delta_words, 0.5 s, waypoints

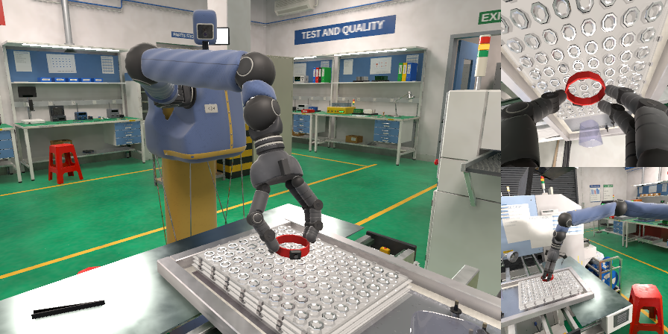R 81 294 651, 22 92 -33, 91 -7 41, 61, tips 0 -43 176, 15 45 178, -15 36 177. Camera 399, 0 22 97, 100 0 0

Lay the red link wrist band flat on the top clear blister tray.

R right 11 down 7 tipaway 0 close 15t500507499i500490499m500499500
